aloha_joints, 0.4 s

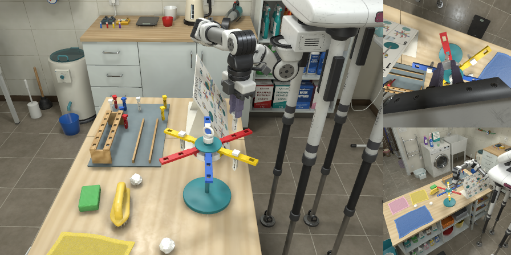R joints 2 114 -72 102 -63 101 -99, 495 368 1182, 1 0 -100, -43 90 -1, 19. Torso joints 684. Base. Camera 674 1259 1741, -4 -82 -57, -100 5 -1
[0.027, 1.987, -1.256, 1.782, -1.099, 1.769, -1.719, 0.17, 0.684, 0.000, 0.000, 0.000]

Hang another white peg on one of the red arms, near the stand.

[0.026, 1.971, -1.266, 1.789, -1.109, 1.757, -1.727, 0.00, 0.684, 0.000, 0.000, 0.000]
